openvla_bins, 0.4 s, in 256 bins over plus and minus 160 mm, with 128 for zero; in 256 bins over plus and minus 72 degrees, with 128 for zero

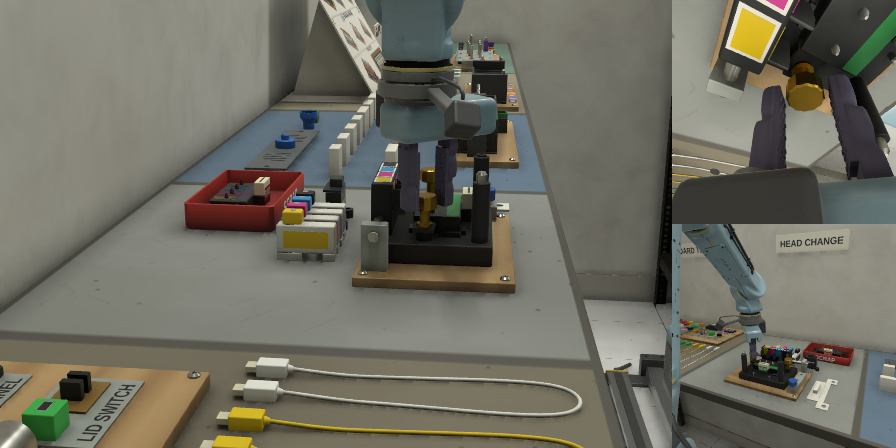R 72 -25 891, 0 96 27, 85 -14 51, 27. Base. Camera 1141, -1 -96 -27

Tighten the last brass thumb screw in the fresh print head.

136 129 125 127 49 106 97 128 128 128
